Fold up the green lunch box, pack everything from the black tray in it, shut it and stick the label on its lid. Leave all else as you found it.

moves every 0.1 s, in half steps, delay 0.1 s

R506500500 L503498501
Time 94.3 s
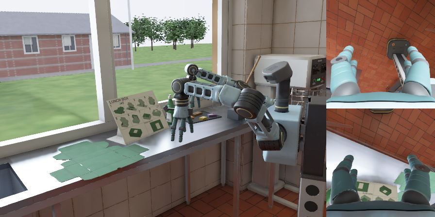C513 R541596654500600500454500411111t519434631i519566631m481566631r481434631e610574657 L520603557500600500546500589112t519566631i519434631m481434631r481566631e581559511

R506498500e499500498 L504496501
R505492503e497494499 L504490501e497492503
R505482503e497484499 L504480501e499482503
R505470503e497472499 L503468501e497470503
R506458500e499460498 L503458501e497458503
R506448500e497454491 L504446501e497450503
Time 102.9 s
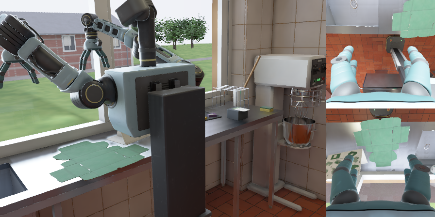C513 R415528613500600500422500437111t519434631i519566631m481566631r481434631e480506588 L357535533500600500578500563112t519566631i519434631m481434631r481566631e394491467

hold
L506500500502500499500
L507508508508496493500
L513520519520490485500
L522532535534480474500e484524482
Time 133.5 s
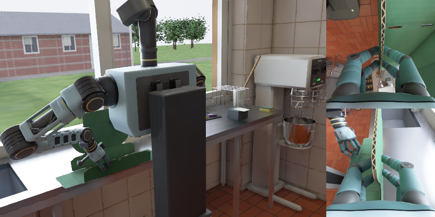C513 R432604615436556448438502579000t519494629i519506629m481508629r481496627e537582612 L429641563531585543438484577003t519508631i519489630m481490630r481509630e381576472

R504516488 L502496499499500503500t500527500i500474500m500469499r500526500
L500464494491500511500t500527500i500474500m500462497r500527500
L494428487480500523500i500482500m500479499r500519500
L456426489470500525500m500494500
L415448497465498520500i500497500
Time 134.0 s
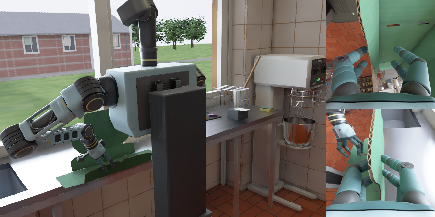C513 R433604614436556448438502578000t519494629i519506629m481508628r481496627e538582612 L429634562524589537440484578060t519539631i519462631m481456630r481537631e380573475

L381472503465498514500m500504501
L367486504465498509500
L364500503471498508500
L365516498477498506500
L368536491484500503500
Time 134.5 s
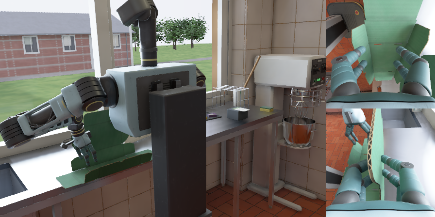C513 R433604614436556448438502578000t519494629i519506629m481508628r481496627e538582612 L404630562516597516439497580063t519540631i519460631m481460631r481540631e376568480

L375552486
L388566499
L405572519
L434566543
L464554556
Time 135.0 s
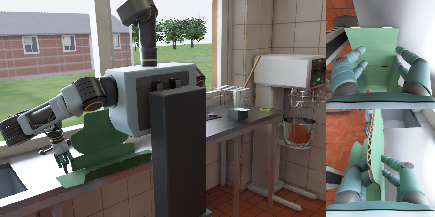C513 R433604613436556448438502578000t519494629i519506629m481508628r481496627e538582612 L381641563516598510440501580063t519540631i519460631m481460631r481540631e377570484

L506536561
L542522556
L557510527
L555504494
L546500468
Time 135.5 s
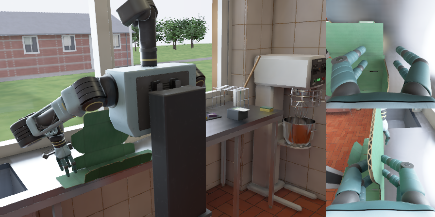C513 R433604614436556448438502578000t519494629i519506629m481508628r481496627e538582612 L384648572515598511440501580063t519540631i519460631m481460631r481540631e380574492

L542500456
L544498460
L547494470
L549492477
L553490482
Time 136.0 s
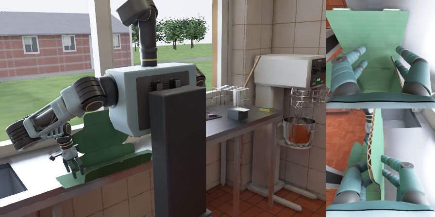C513 R433604613436556448438502578000t519494629i519506629m481508628r481496627e538582612 L394647565514598511439500580063t519540631i519460631m481460631r481542631e379574485

L562490496
R500516494 L572490514r500497501
L571494529
L556498534500500500500
L512502504r500497500
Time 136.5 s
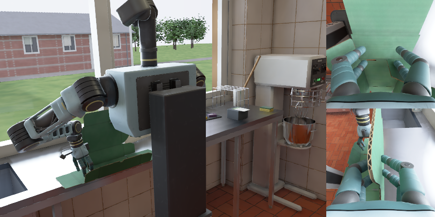C513 R433604613436556448438502578000t519494629i519506629m481508628r481496627e538582612 L407645567514598511439500579063t519540631i519460631m481460631r481540631e381576489

L471502470r500498500
L460502456
hold
hold
Lr500501499
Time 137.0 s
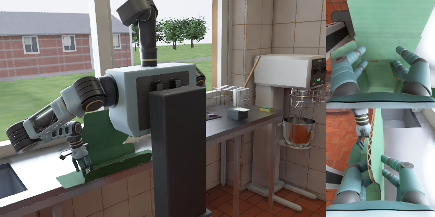C513 R433604613436556448438502578000t519494629i519506629m481508628r481496627e538582612 L404646563514598511439500579063t519540631i519460631m481460631r481539631e380575484

hold
Lr500501500
hold
hold
L497500499
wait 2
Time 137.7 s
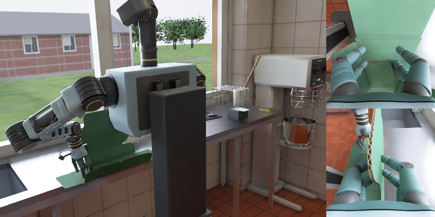C513 R433604613436556448438502578000t519494629i519506629m481508628r481496627e538582612 L403646563514598511439500579063t519540631i519460631m481460631r481540631e380574484

L499500498
hold
hold
L477502470
L456504437
L451504409
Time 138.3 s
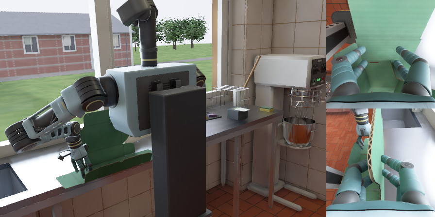C513 R433604614436556448438502578000t519494629i519506629m481508628r481496627e538582612 L402646560514598511439500580063t519540631i519460631m481460631r481540631e379573480

L465504400
L495506407
L522508427
L544508475e501496489
L551508521
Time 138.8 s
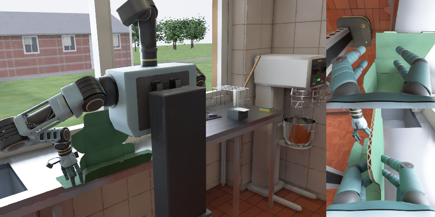C513 R433604613436556448438502578000t519494629i519506629m481508628r481496627e538582612 L399647542514598511439499579063t519540631i519460631m481460631r481540631e379567466

L530506551
L499502561
L475500559
L466498557
L472494556
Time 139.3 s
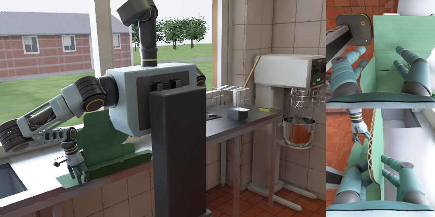C513 R433604613436556448438502578000t519494629i519506629m481508628r481496627e538582612 L401648552514598511439500580063t519540631i519460631m481460631r481540631e379571476

L483490556
L491490556
L497490556m500502501
L518490559
L539492561
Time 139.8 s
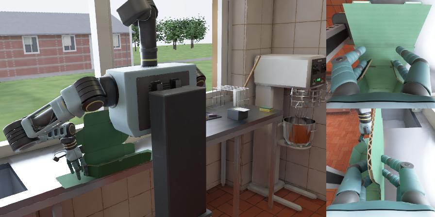C513 R433604613436556448438502578000t519494629i519506629m481508628r481496627e538582612 L398646564514598511439500580063t519540631i519460631m481458631r481539631e379574486

L556496555m500503500
L568502547m500503500
L572504539
L571506536
L551504525
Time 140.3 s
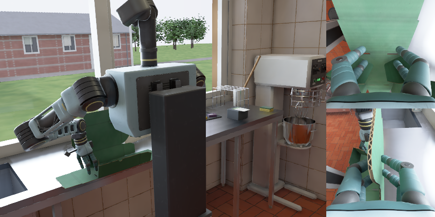C513 R433604613436556448438502578000t519494629i519506629m481508628r481496627e538582612 L410646574514598511439500579063t519540631i519460631m481462631r481539631e383578497

L521502508r500501499
L473498477m500499499
L434496448
L407492428m500497500r500501500
L399488418500498500500m500497500r500501500
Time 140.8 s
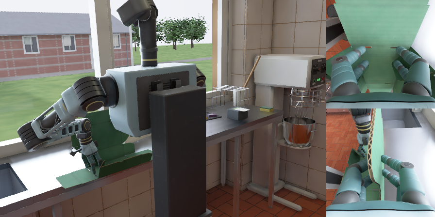C513 R433604613436556448438502578000t519494629i519506629m481508628r481496627e538582612 L408646572514598511439500579063t519540631i519460631m481462631r481540631e381576491

L404484407506486506500
L421484400513472513500m500499500
L442488395521456520500
L464492396525446525500
L477492400528442527500
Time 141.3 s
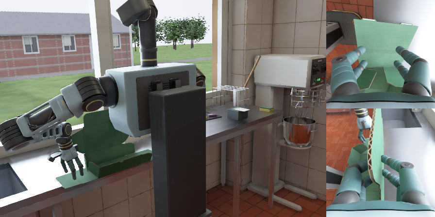C513 R433604613436556448438502578000t519494629i519506629m481508628r481496627e538582612 L391643552503598521427488567063t519540631i519460631m481460631r481540631e378566466

L484492406528442527500r500499500
L488492418527450523500
L491494434523458518500
L496496457515472512500
hold
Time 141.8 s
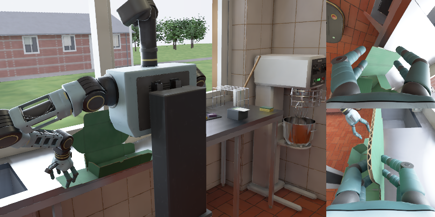C513 R433604613436556448438502578000t519494629i519506629m481508628r481496627e538582612 L387641535477591535412465533063t519540631i519460631m481460631r481540631e381556450

L500500494
hold
hold
hold
R500516494 L500524494515496508500
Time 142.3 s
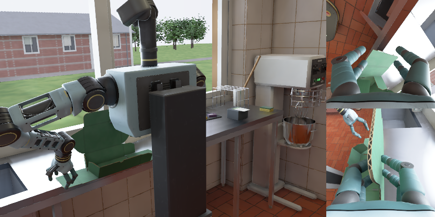C513 R433604613436556448438502578000t519494629i519506629m481508628r481496627e538582612 L387641534473589536412462528063t519540631i519460631m481460631r481540631e381556450

L503544489528494516500
R501516491 L504558488533494518500
L508558491531494517500
L506552494525496513500
L503544497520496510500
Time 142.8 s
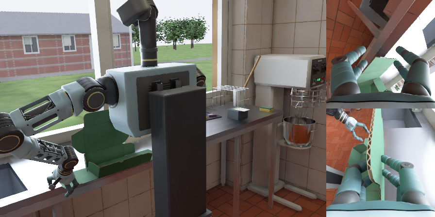C513 R434604613436556448438502578000t519494629i519506629m481508628r481496627e538582612 L387651532462578550415449516063t519540631i519460631m481460631r481540631e384562449

L491528511513498506500
L480514528
L471506539
L468502542
L477500531
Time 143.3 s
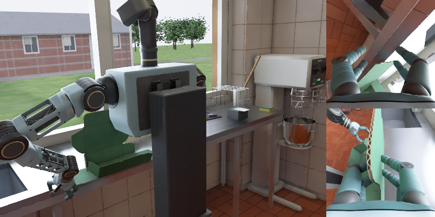C513 R434604613436556448438502578000t519494629i519506629m481508628r481496627e538582612 L383655537460574554417446512063t519540631i519460631m481460631r481540631e385567451

L487496517499502498500
L493482511497506491500
L494464508492512482500
L495450510490516476500m500501500
L496446512489520472500
